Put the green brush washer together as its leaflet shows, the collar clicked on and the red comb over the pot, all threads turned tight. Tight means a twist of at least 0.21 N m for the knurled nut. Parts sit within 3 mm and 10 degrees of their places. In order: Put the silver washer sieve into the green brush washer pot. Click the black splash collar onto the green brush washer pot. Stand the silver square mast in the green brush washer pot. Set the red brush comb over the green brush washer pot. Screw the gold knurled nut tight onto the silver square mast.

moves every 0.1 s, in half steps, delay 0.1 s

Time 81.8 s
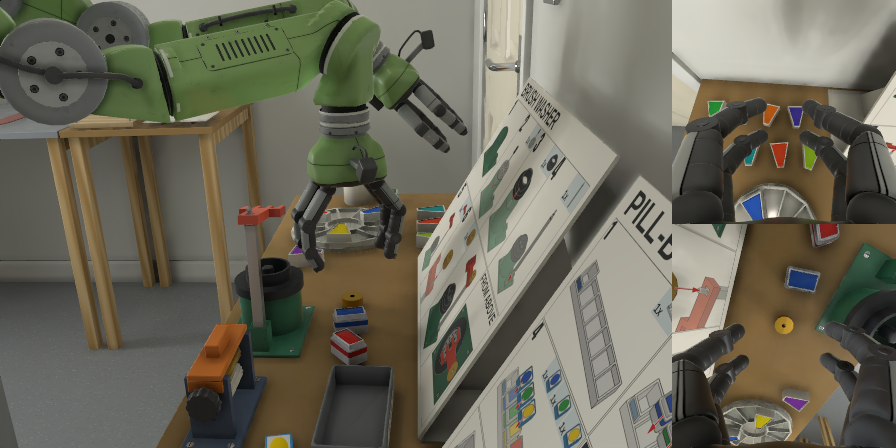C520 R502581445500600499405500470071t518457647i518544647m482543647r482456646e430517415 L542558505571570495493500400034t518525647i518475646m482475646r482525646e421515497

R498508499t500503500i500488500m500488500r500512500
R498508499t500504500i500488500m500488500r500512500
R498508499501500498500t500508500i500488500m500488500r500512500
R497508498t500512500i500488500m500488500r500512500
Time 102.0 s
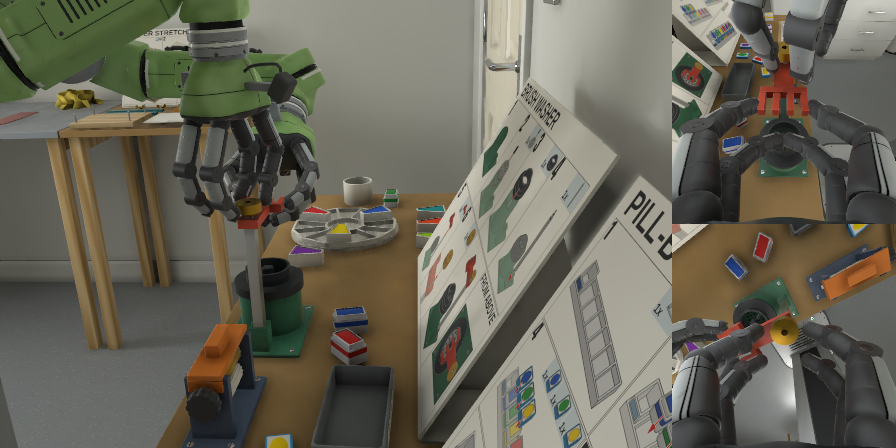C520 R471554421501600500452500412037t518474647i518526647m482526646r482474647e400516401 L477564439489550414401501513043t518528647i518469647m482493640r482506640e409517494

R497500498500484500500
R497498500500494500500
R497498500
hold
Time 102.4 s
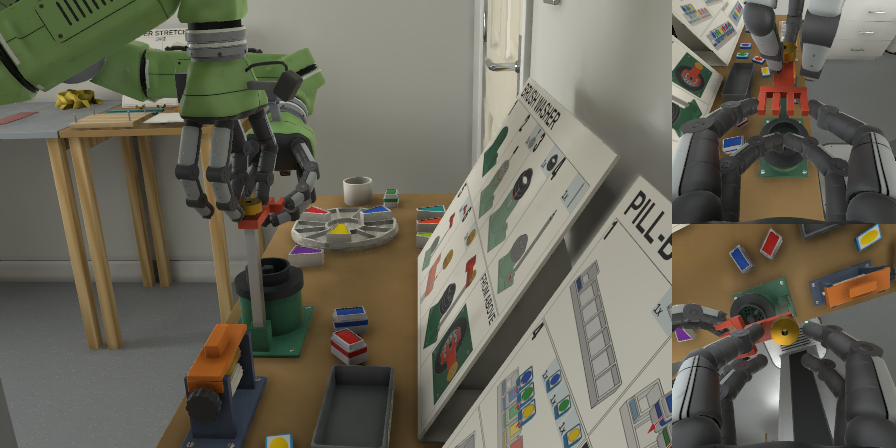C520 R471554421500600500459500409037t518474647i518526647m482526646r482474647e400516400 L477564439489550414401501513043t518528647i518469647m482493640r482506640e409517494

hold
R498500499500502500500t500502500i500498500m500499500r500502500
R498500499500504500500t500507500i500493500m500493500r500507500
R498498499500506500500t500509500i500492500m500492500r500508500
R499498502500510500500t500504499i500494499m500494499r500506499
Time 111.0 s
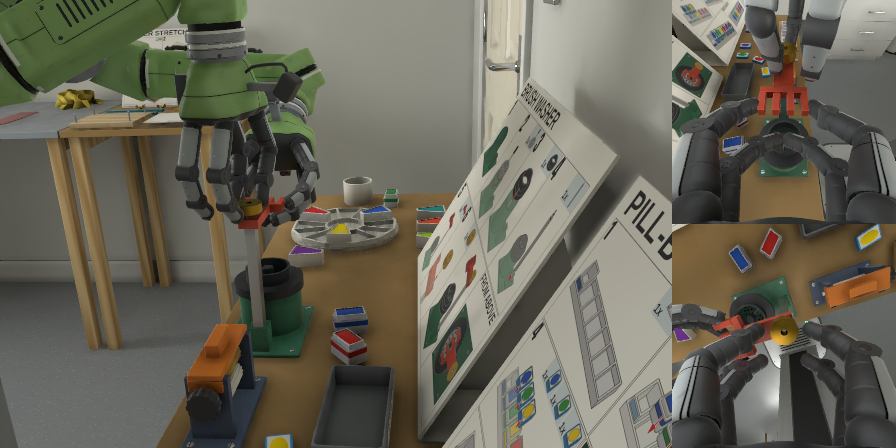C520 R471555421500600500459500409036t518474647i518526647m482526647r482474647e400517400 L477564439489550414401501513043t518528647i518469647m482493640r482506640e409517494

Rt500504500i500496500m500497500r500503500 Li498530490
R500498500500502500500t500509500i500490500m500491500r500509500 Li498530490
R500498500500504500500t500502499i500496499m500497499r500503499 Li498530490
R499498502500508500500t500506498i500490497m500491497r500509497 Li498530490
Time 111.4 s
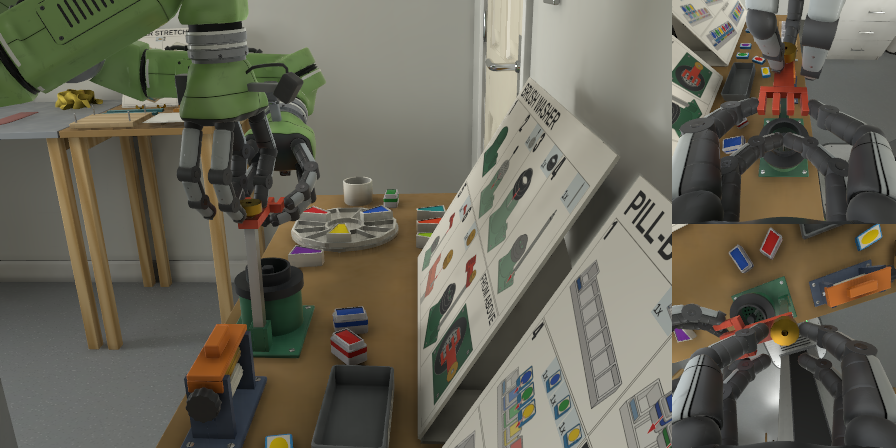C520 R471555421500600500458500409025t518480647i518521647m482520647r482480647e401516401 L477564439489550414401501513043t518528647i518469647m482493640r482506640e409517494

R499500502500510500500t500509496i500485494m500487495r500513495 Li498530490
R498498503500516500500t500512497i500483494m500484495r500515495 Li498530490
R499498504500528500500t500510497m500490497 Li498530490
R503498507500548500500t500510497i500483494m500494499 Li498530490
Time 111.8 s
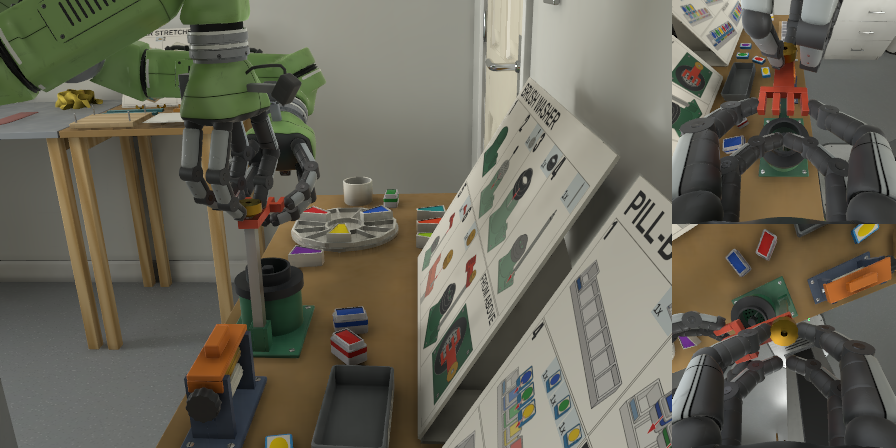C520 R471555422500600500446500416021t518482646i518519646m482507642r482493642e401515401 L477564439489550414401501513043t518528647i518469647m482493640r482506640e409517494

R505498506500568500500m500497499 Li498530490
R509498509501590498500 Li498530490
R511498508501608498500 Li498530490
R515498506500616500500 Li498530490
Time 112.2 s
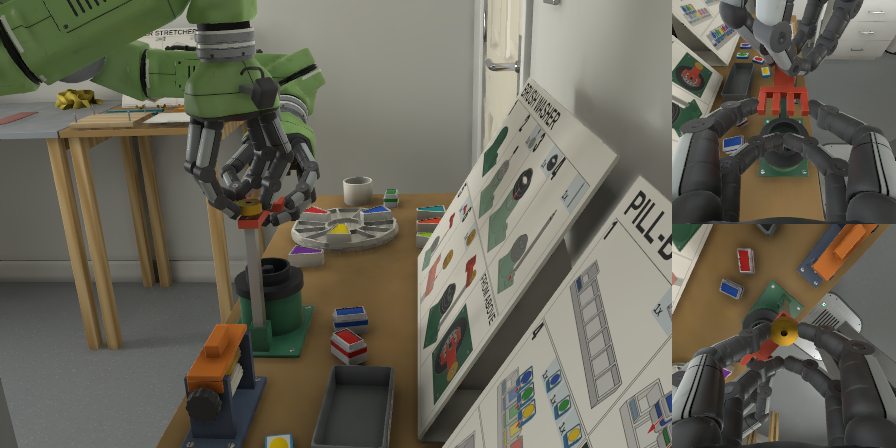C520 R473555423500600500407500462021t518482646i518519646m482506642r482493642e402512401 L477564439489549414401501513043t518528647i518469647m482493640r482506640e409517494

R516498502500618500500 Li498530490
R516498499500618500500 Li498530490
R515498496500618500500 Li498530490
R513498492498618499500e510486500 Li498530490
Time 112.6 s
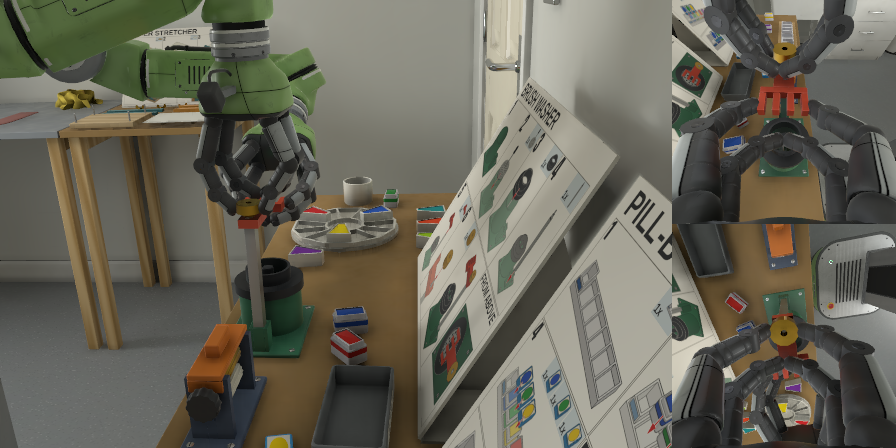C520 R477555423499600500411500545021t518482646i518519646m482506642r482493642e405506402 L477564439489549414401501513043t518528647i518469647m482493640r482506640e409517494

R511498488500618497500e508496499 Lt501480494i498530490
R508500486501618498500e507500497 Li498530490
R505498484500618500500e505500496 Li498530490
R500498483500618500500e502502497 Li498530490
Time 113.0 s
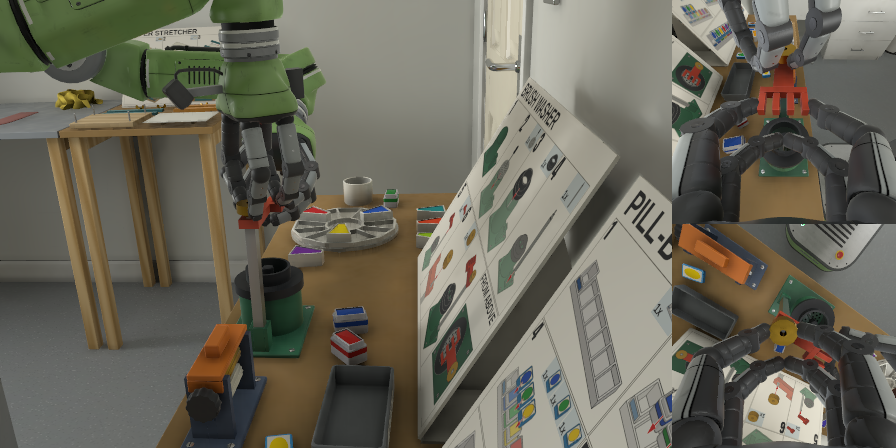C520 R479555420500600500475500597021t518481646i518518646m482506642r482493642e406506401 L477564439489549414401501513043t519528647i518469647m482493640r482506640e409517494

R499500482500618500500e498502496 Li498530490
R495500484500618500500e496500495 Li498530490
R492500484500618500500e492502494 Li498530490
R488498486501618498500e489506495 Li498530490
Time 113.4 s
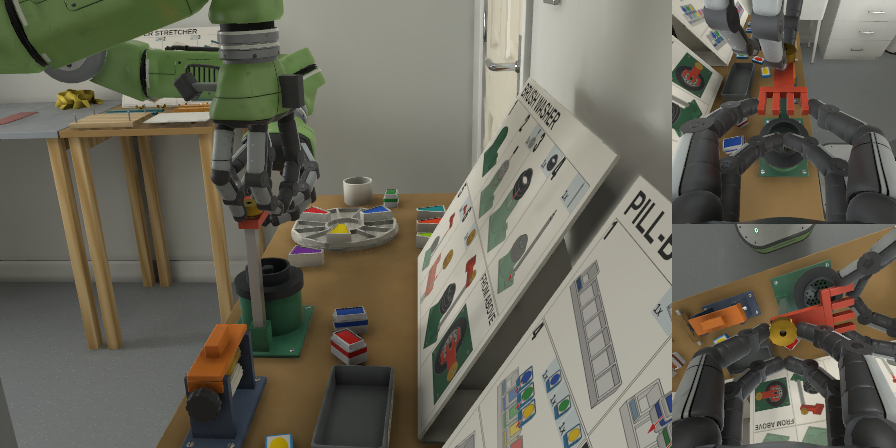C520 R479555417500600499557501582021t518481646i518518646m482506642r482493642e405506400 L477564439489549414401501513043t519528647i518469647m482493640r482506640e409517494

R485498489501618498500e486506495 Li498530490
R483500493500618500500e486504495 Li499530490
R482500494500618500500e485504497 Li499530490
R481500499500618500500e485508497 Li499530490e500500500
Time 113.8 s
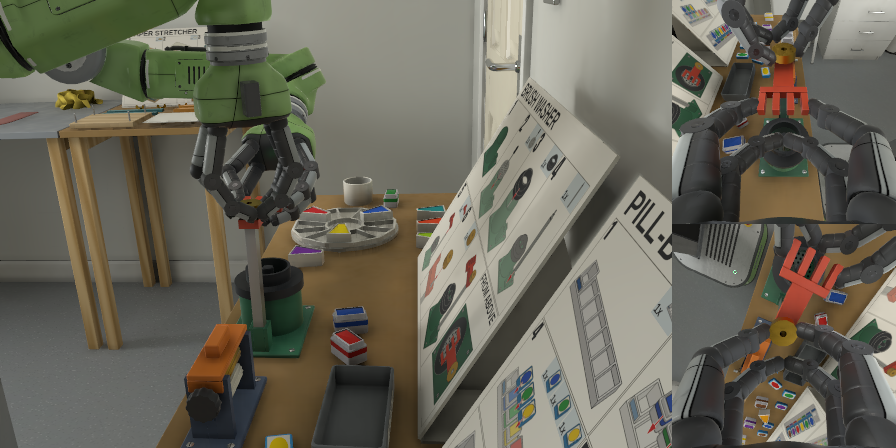C520 R476555415500600500599500512021t518481646i518518646m482506642r482493642e401507399 L477564439489549414401501513043t519528647i518469647m482493640r482506640e409517494

R480498503501618498500e484506498
R481500506501618498500e486502499
R483500510500618500500e488502499
R485500514500618500500e492502501
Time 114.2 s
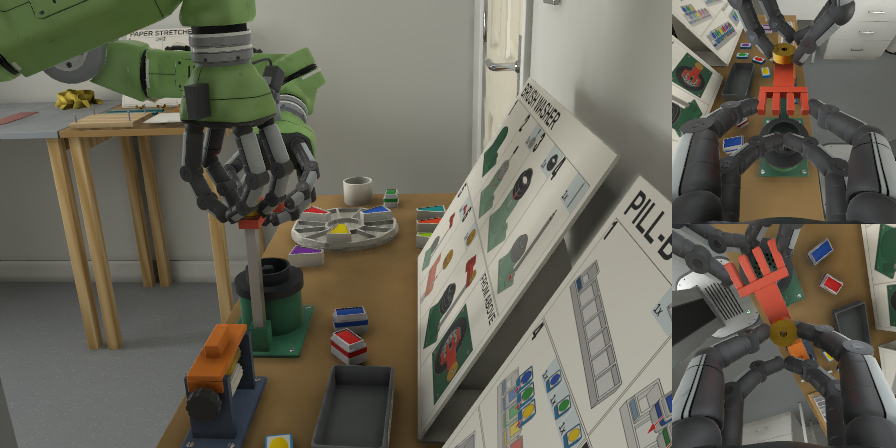C520 R472555416500600500574500433021t518481646i518518646m482506642r482493642e398508399 L477564439489549414401501513043t519528647i518469647m482493640r482506640e409517494

R488500516500616500500e494498501
R492500514500606500500e499500502
R495500514500592500500e500496503
R497498510500570500500e499494502
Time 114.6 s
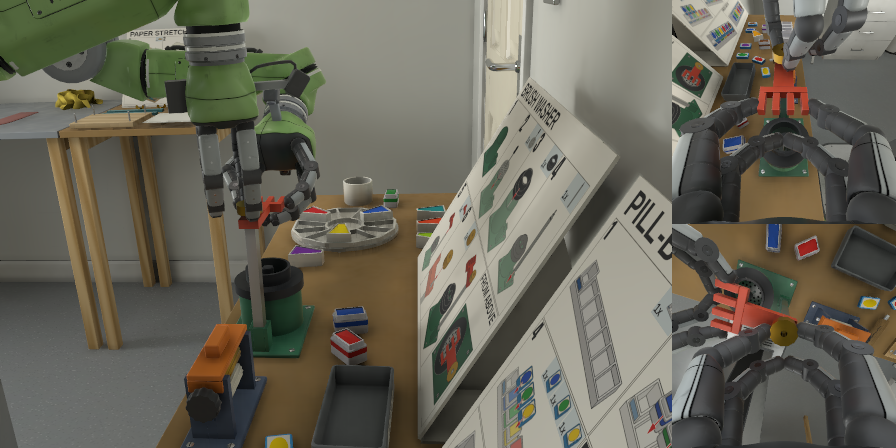C520 R471555419500600500507500400021t518482646i518519646m482506642r482493642e398508399 L477564439489549414401501513043t519528647i518469647m482493640r482506640e409517494

R497498508500552500500e500494500
R498500506501534498500
R498500503501520498500
R499498502500508500500
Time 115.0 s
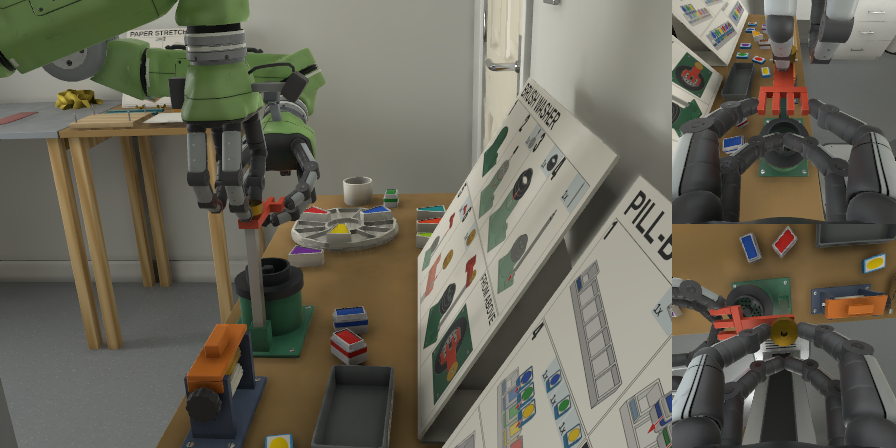C520 R471555420500600500479500402021t518482646i518519646m482506642r482493642e397507399 L477564439489549414401501513043t519528647i518469647m482493640r482506640e409517494

hold
hold
hold
R497500500500496500500t500505498i500492497m500499499r500502499
R496500499500494500500t500501500i500499500m500499500r500501500
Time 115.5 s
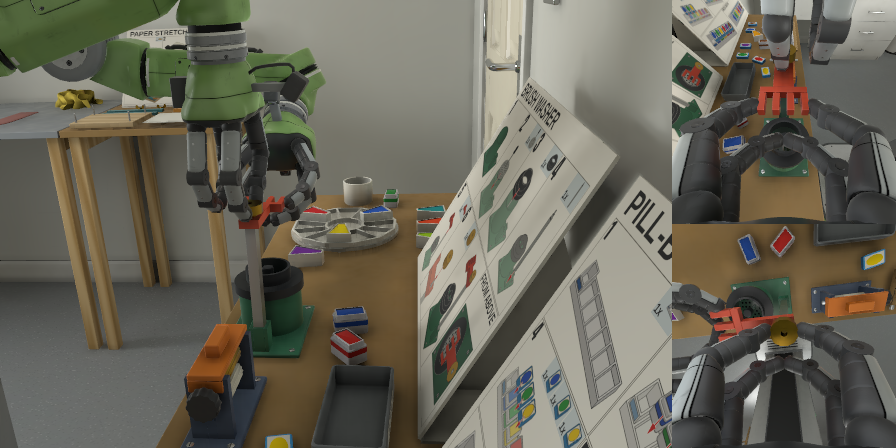C520 R471555420500600500479500402021t518482646i518519646m482506642r482493642e398507400 L477564439489549414401501513043t519528647i518469647m482493640r482506640e409517494

R497498498500490500500t500499500i500501500m500501500r500499500
R497498498500484500500t500498500i500501500m500502500r500498500
R498500496500472500500t500497500i500501500m500502500r500497500
R499500492500456500500t500497500i500502499m500503500r500497500
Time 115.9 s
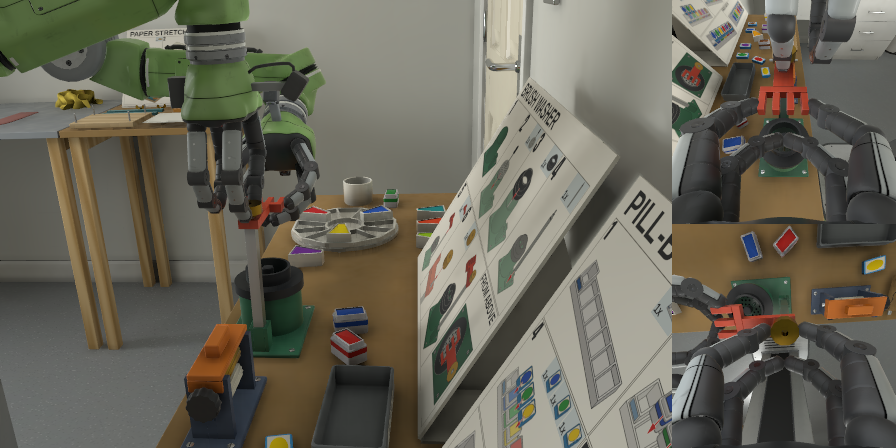C520 R471555420500600500488500401025t518480646i518522647m482508642r482492642e398507399 L477564439489550414401501513043t519528647i518469647m482493640r482506640e409517494

R499500487500428500500t500495500i500505499m500512502r500489502e503522500 Le500498500
R502498484500402500500m500514503r500487503
R506498485500390500500i500503500m500512503r500488503
R508498486500388500500m500508503r500492503
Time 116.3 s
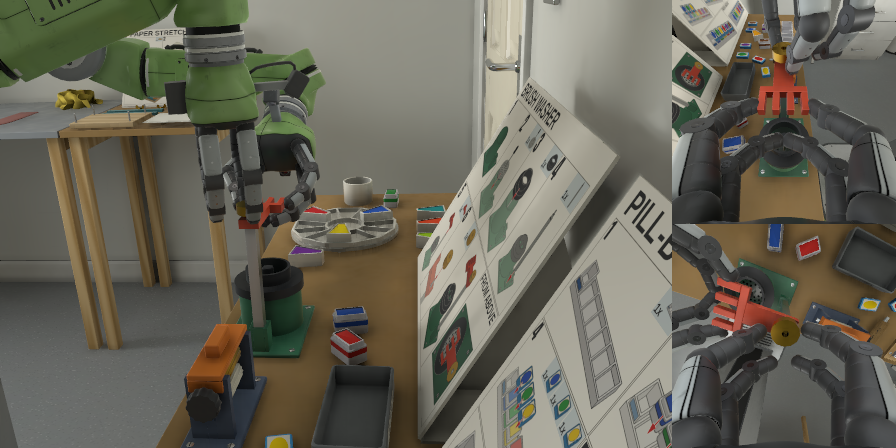C520 R471555417500600500544500410035t518475646i518526646m482520644r482481644e399511399 L477564439489550414401501513043t519528647i518469647m482493640r482506640e409516494

R511500488500386500500
R513500489500386500500t500499500
R514500495500388500500m500501500r500499500e516504502 Lt499481494i501530489
R514498498500388500500r500499500e516496502 Li501530489e498504499
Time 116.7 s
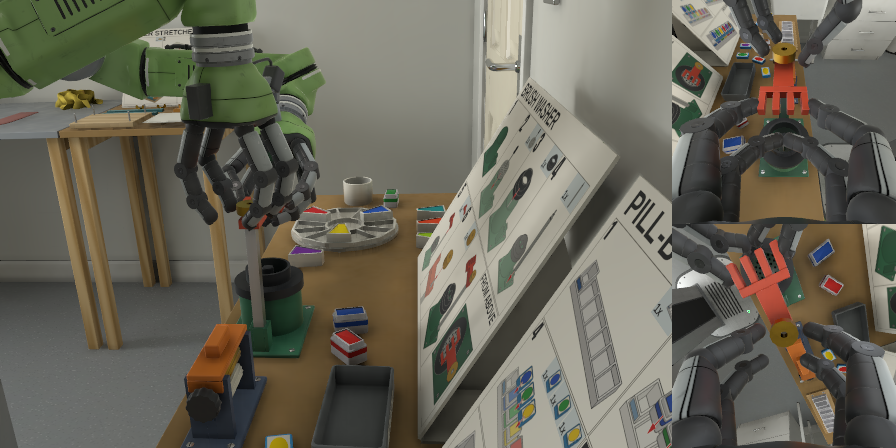C520 R474555415500600500596500471036t518474646i518527646m482525647r482475646e402514399 L477564439489550414401501513043t519528647i518469647m482493640r482506640e409516494

R514498501498386499500e515494503 Li501530489
R515500503498386499500 Lt500480494i501530490
R514498508500386500500 Li501530490
R512498511500386500500e516502505 Li501530490
